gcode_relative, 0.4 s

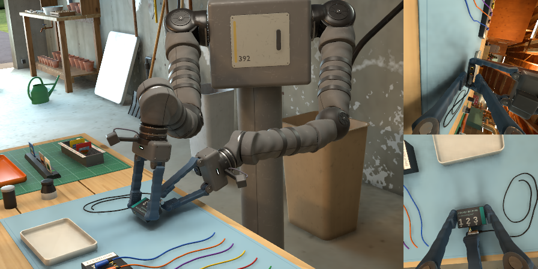R 672 -319 37, 13 -19 -97, -82 -57 0, 69. L 643 -269 44, 55 -78 -28, 17 -23 96, 21. Camera 1882 -133 564, -96 -3 -29, -2 100 -5

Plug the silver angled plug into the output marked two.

T1 G91 G1 X0.0 Y0.0 Z0.0 A0.0 B0.0 C0.0 S59.2
T2 G91 G1 X0.4 Y0.7 Z-0.2 A0.0 B0.0 C0.0 S0.0
